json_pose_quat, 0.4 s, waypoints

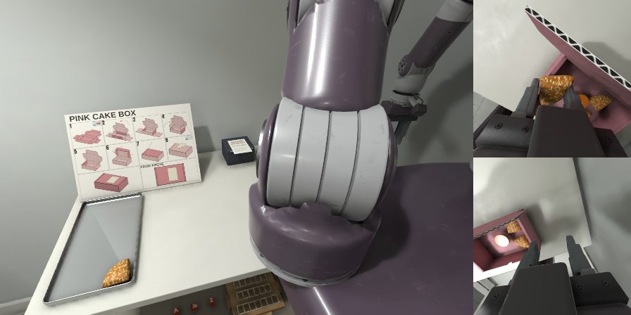R 415 -324 1067, 0 0 -100, -19 -98 0, 50. L 424 -3 983, 12 6 -99, 43 -90 0, 45. Base. Camera -102 312 1418, 82 -22 -53, -26 -97 -1
{"right": {"position": [0.415, -0.324, 1.067], "rotation": [0.002, -0.995, 0.097, 0.002], "gripper": 0.050}, "left": {"position": [0.424, -0.003, 0.983], "rotation": [0.017, -0.973, -0.219, -0.065], "gripper": 0.045}, "base": [0.000, 0.000, 0.000]}

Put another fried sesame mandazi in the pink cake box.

{"right": {"position": [0.414, -0.324, 1.067]}, "left": {"position": [0.427, -0.056, 0.984], "rotation": [0.011, -0.985, -0.161, -0.067]}}
